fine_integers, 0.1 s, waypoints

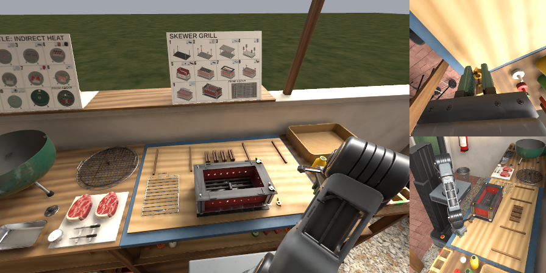R 375 -374 86, 0 0 -100, 94 -34 0, 17. Base. Camera 25 158 718, 77 -7 -63, -9 -100 0
37494,-37415,8579,25736,18008,12,1687,0,0,0

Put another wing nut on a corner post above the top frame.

38517,-35726,10529,24381,19976,46,26,7,0,10
